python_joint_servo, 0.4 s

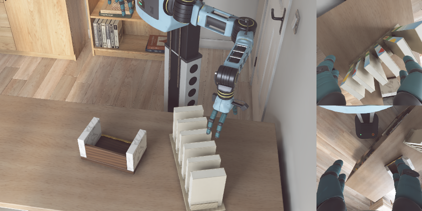R joints 123 10 -79 102 125 -98 8, 282 46 506, 0 0 -100, 0 100 0, 112, tips 19 -66 131, 19 66 131, -19 66 131, -19 -66 131. L joints 98 121 -98 89 -96 87 -8, 199 679 261, 0 3 -100, 92 40 1, 112, tips 19 79 123, 19 -79 123, -19 -79 123, -19 79 123. Torso joints 806. Base. Camera 1015 1473 1299, -42 -64 -65, -84 55 0
right.servo_j([2.142, 0.173, -1.373, 1.775, 2.189, -1.714, 0.135])
right.gripper.move(0.112)
right.move_thumb(0.019, -0.066, 0.131)
right.move_index(0.019, 0.066, 0.131)
right.move_middle(-0.019, 0.066, 0.131)
right.move_ring(-0.019, -0.066, 0.131)
left.servo_j([1.708, 2.112, -1.719, 1.552, -1.672, 1.521, -0.145])
left.gripper.move(0.112)
left.move_thumb(0.019, 0.079, 0.123)
left.move_index(0.019, -0.079, 0.123)
left.move_middle(-0.019, -0.079, 0.123)
left.move_ring(-0.019, 0.079, 0.123)
torso.move(0.806)
base.move(0.000, 0.000, 0.000)

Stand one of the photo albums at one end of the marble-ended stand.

right.servo_j([2.140, 0.174, -1.374, 1.779, 2.189, -1.712, 0.137])
left.servo_j([1.722, 1.871, -1.801, 1.337, -1.657, 1.406, -0.643])
left.move_thumb(0.019, 0.076, 0.125)
left.move_index(0.019, -0.074, 0.126)
left.move_middle(-0.019, -0.074, 0.125)
left.move_ring(-0.019, 0.075, 0.126)
torso.move(0.807)
